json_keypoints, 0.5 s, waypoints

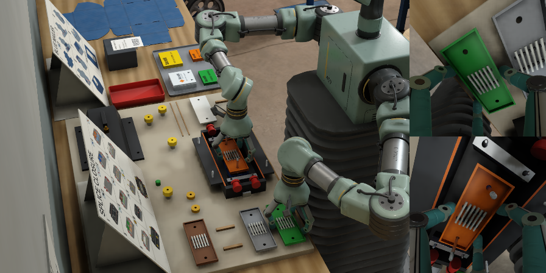R 407 1 60, 0 -1 -100, -100 0 0, 71, tips 0 -48 147, 36 21 146, -36 21 146. L 345 287 38, 0 0 -100, 100 0 0, 78, tips 0 47 147, 41 -24 147, -40 -24 147. Base. Camera 851 1388 1291, -19 -76 -62, -96 26 -2
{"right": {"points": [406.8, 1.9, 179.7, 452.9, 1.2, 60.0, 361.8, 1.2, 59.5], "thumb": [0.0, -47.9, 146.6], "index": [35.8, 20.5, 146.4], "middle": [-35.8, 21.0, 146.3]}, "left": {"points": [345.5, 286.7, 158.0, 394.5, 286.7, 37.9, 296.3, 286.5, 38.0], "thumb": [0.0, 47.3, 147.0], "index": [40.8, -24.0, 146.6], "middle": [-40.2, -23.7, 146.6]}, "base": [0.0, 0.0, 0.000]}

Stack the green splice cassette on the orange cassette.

{"right": {"points": [406.9, 1.7, 170.4, 454.1, 1.2, 50.7, 361.3, 1.2, 50.1], "thumb": [0.0, -49.7, 146.7], "index": [37.2, 21.3, 146.4], "middle": [-37.2, 21.8, 146.3]}, "left": {"points": [344.8, 286.3, 157.4, 382.8, 286.4, 37.4, 307.0, 286.2, 37.4], "thumb": [0.0, 36.6, 145.1], "index": [29.3, -15.8, 144.6], "middle": [-28.2, -15.2, 144.7]}}
